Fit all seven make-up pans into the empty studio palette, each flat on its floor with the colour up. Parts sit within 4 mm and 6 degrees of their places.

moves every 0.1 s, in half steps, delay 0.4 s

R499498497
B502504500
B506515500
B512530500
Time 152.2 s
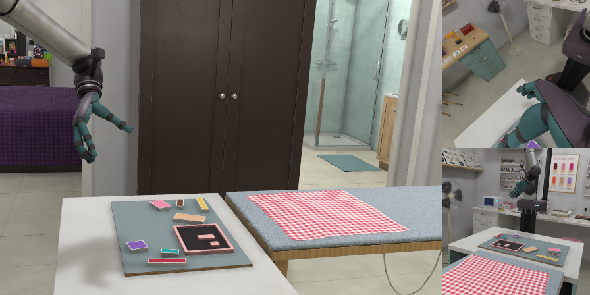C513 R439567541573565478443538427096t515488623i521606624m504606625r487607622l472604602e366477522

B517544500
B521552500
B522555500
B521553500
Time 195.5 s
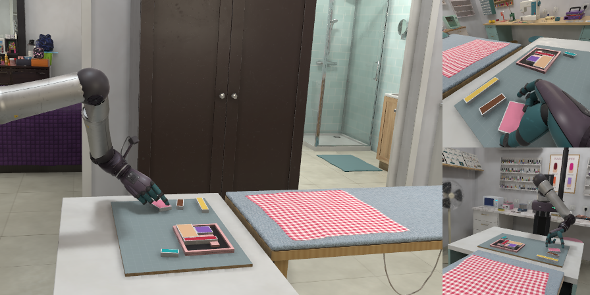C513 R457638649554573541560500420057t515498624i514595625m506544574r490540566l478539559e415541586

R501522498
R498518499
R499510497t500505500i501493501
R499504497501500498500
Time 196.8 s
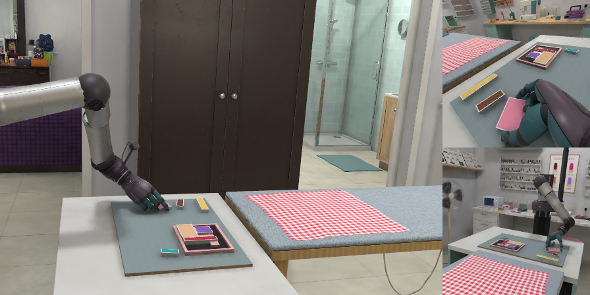C513 R457643649555573541560500420047t515504624i515588626m506544574r490540566l478539559e416545588

Rm500500497r500500497l500500498
R498496499m500500497l500500498
R498492499m500500497r500500497l500501498
R498482499
R499466497
R500452496501498498500m500501498r500501499l500501499
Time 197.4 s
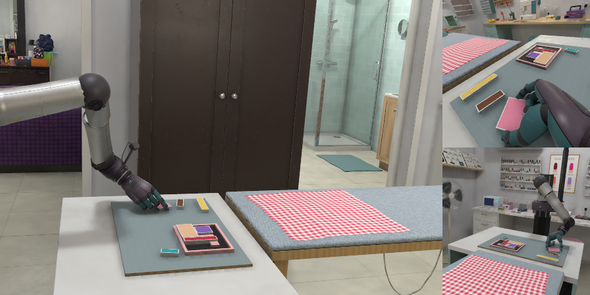C513 R457643649555573541560500420046t515505624i515587625m506544569r490540561l479540556e416545588

R505446482501494498500e503460465
R512448466500486500500
R528462438500476500500
R540474415500464500500
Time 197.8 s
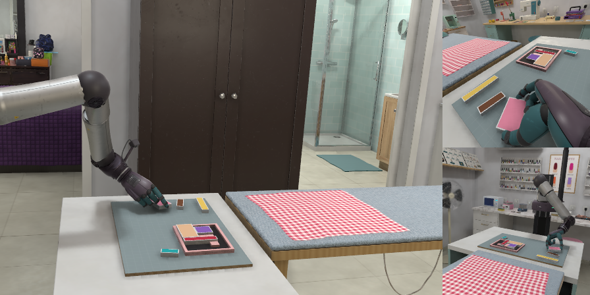C513 R457639649555573541560500420046t515505624i515587625m506544566r490540559l478541554e415541586

R547488398500458500500
R550494390500454500500
R548498389502454501500e498468368
R550498390502454501500e492478365
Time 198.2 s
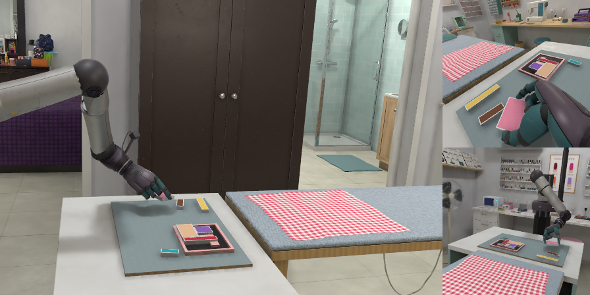C513 R460632643551573546567500426046t515505624i515587625m506545565r490541559l478541553e416535579

R549498392502454501500e487490358
R550498393500454500500e482504355
R550498393500454500500e476520349
R550498393501454498500e468538343
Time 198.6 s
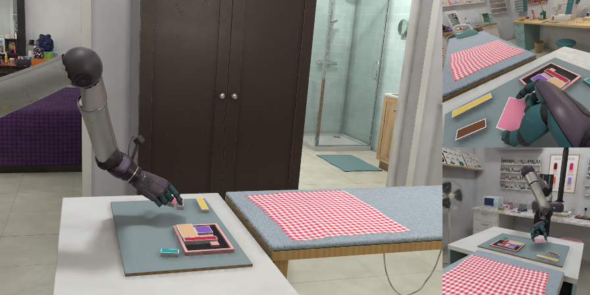C513 R468631625537573558584500446046t515505624i515587625m506545565r490541559l478541553e417527559

R551498391501454498500e461564336
R550498393501454498500
R553496392500454500500
R555498393500454500500
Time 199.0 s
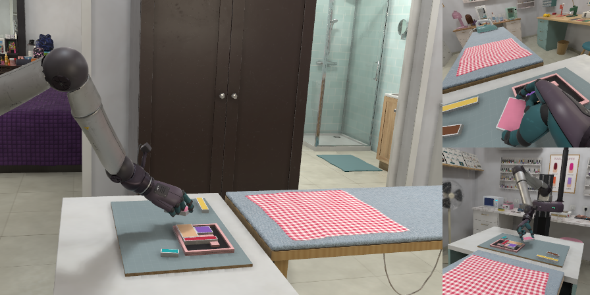C513 R476631608519573565596501471046t515505624i515587625m506545565r490541559l478541553e414526534

R556502391501454498500
R554510395501456498500
R542520411503464499500
R529526436503472499500
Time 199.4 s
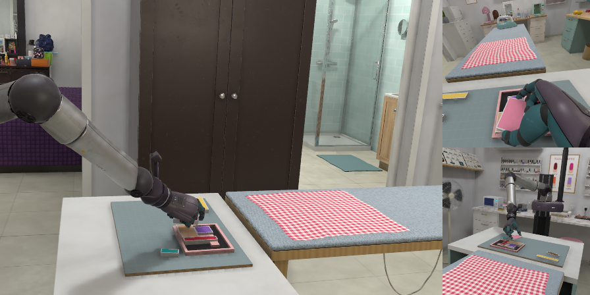C513 R484632590501573568600501498046t515505624i515587625m506545565r490541559l478541553e407539507

R515526465
R506518485
R499510497
hold
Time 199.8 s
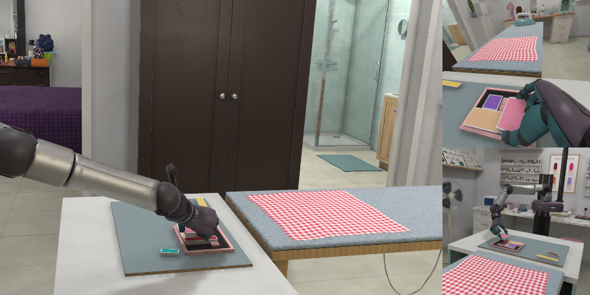C513 R493635572483573566597500525046t515505624i515587625m506545565r490541559l478541553e400568495

hold
hold
hold
hold
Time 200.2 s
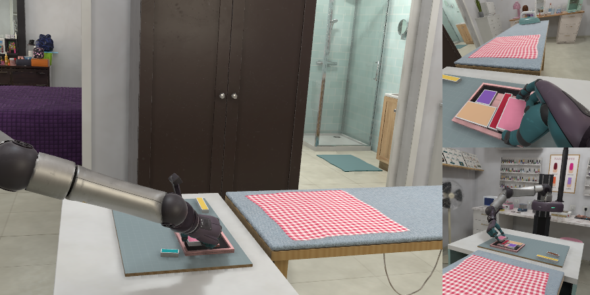C513 R494637570481573566596500527046t515505624i515587625m506545565r490541559l478541553e400572495

R496498503
R495498504
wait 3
R500500500498500499500
R500504500t499507500i501493500r500501499
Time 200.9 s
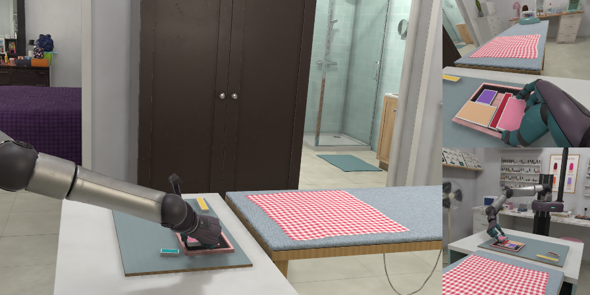C513 R494638570481573566596500527046t515505624i515587625m506545565r490541559l478541553e400572495

R500508500
R497510501498500499500
R496508503
R495504504
R497502505
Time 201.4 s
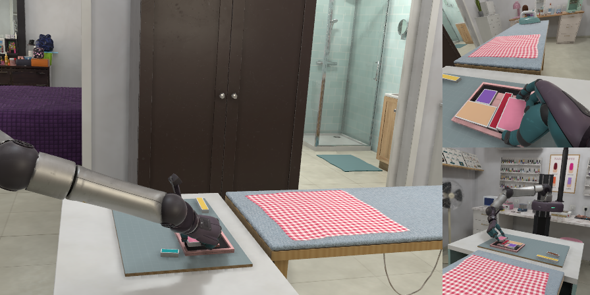C513 R494638570481573566596500527046t514505624i515587625m506545565r490542558l478541553e400572496

R498502503
R497504501
R497504501t501507500
R498504499
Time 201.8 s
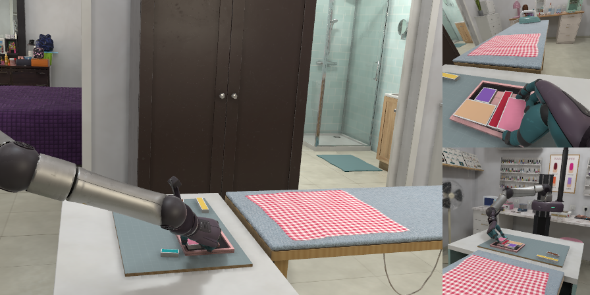C513 R494640570482574565596500527046t514505624i515587625m506545565r490542558l478541553e400572496

R498502499
hold
hold
Rt501505500i500495500
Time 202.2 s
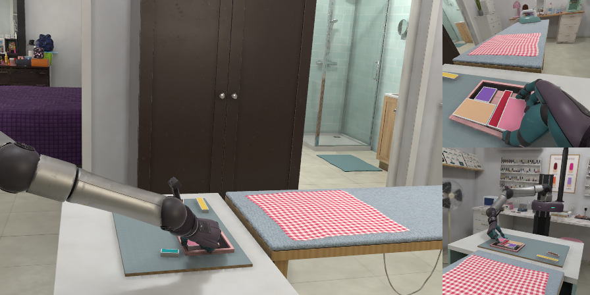C513 R494641571482574565596500527046t514505624i515587625m506545565r490542558l478541553e401573496

Rt500502500i500498500
Rt500499500i500501500
Rt500497500i500503500
Rt500495500i500505500
hold
Ri500503500m500499504r500499503l500500502
Rt501499500m500500506r500499504l500500503
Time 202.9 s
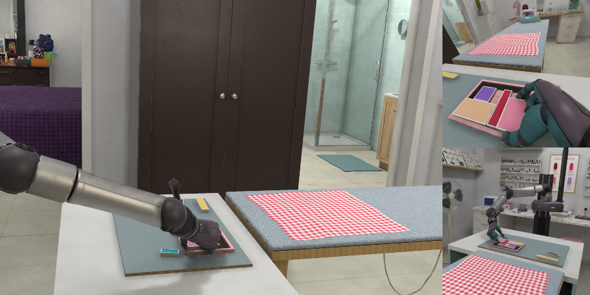C513 R494641570482574565596500527047t514504624i515588625m506545565r490542558l478541553e401573496

Rt501500500m500499507l501498504
Rm500500505l500499502
Rr500500502l500500502
Rm500500502l500500502
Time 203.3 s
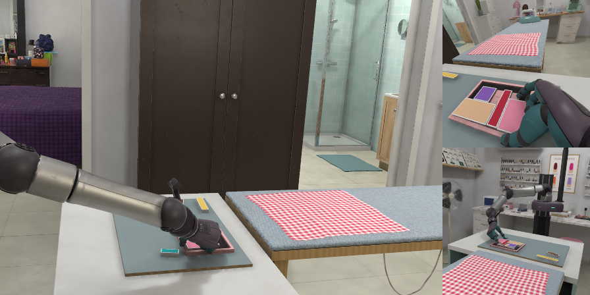C513 R494641570482574565596500527054t514500624i515593625m506544566r490542558l478541553e401573496

Rr500500502
Rr500500502
hold
R497492501r500500502l500499501
R496482503t500507500i500494500r500499502
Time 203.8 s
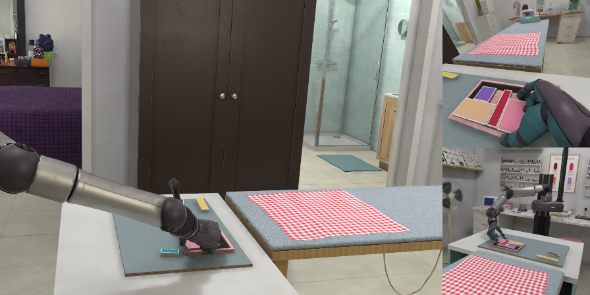C513 R494641570482574565596500527054t515500624i515593625m506544574r490541563l478540558e401573496

R495466509t500513500i500488500
R493456521t500513500i500488500l501500500
R486458554497504501500t500512500i500488500
R477468586496506500500t500511500i500489500
R472480617496508500500t500500501i500498500
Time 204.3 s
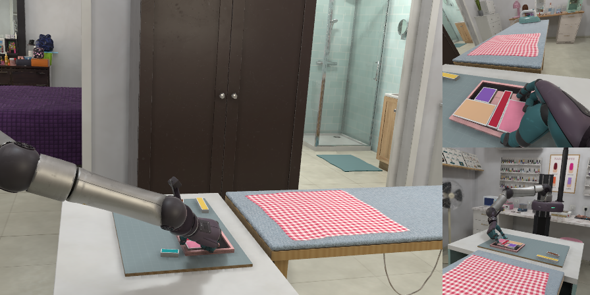C513 R494639571482574565596500527049t515503624i515590625m506544574r490540566l478539559e401573496

R468490628494508499500t500504499i500495499m500500498r500501498l500500499
R465496636496510500500t500502500i500497500m500500501r500500499l500500501
R464496638494510499500t500504500m500500501
R464498638497510498500t500500501i500501500r500500501l500500501
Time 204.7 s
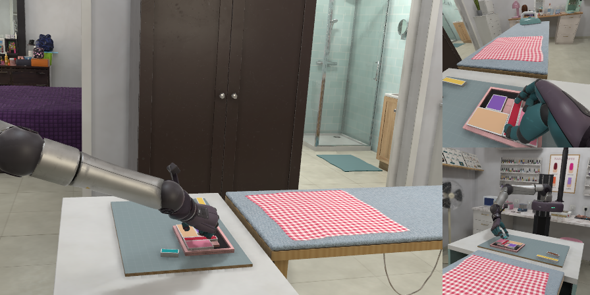C513 R492633580483575564597500525027t515518624i515575625m506544574r490540566l479539559e402564497

R467496637495510497500t500504499i500496499m500500499r499500500l500500499
R465498636495510497500t500501500i500499500m499500500l500500499
R467496637494510499500t500505499i500495500m500500499r500500499
R465496636494510499500t500505499i500495499m500500497r500500497l500500497
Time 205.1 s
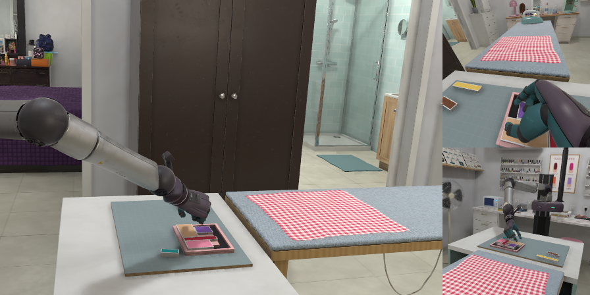C513 R486633603487577563598501520023t515520624i515572625m506543574r490540566l479539560e410551509

R467498637494510499500t499500500i500501500m500500501r500500501l500500501
R467502637494510499500t500498500m500500501l500500501
R469508634495510497500t500497501r500500502
R471516619495508497500
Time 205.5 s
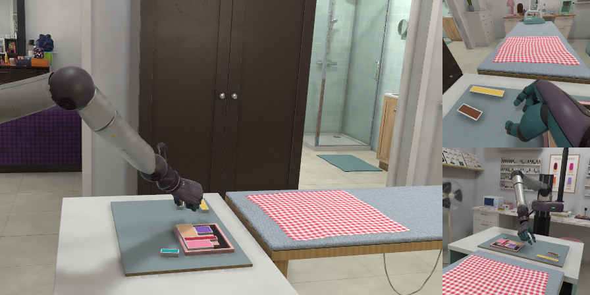C513 R481633627491578561599501514019t515523624i515570625m506543574r490540565l479539559e418536534

R476522597497508498500
R485524560
R491520529
hold
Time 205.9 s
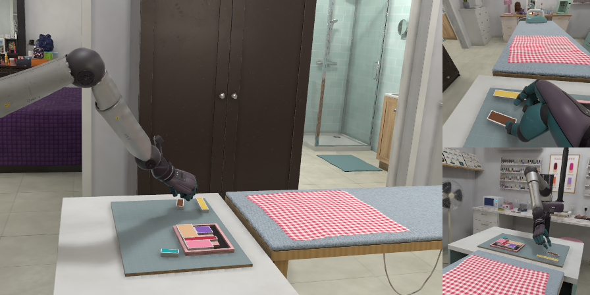C513 R476634650495580559600500509020t515522624i515571625m506543574r490540566l478539560e416527566

hold
hold
hold
hold
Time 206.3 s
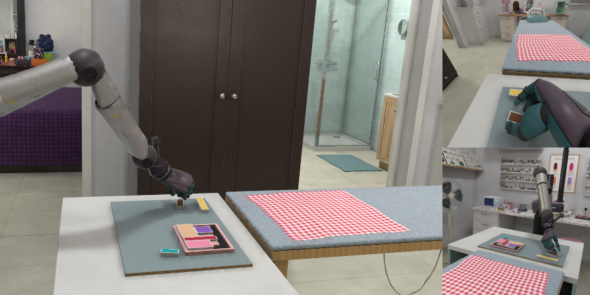C513 R473638661497581559600500506021t515522624i515572625m506543574r490540566l478539560e412529583

R499500497
R500500496
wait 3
R498508499497500501500
R498516499496500500500
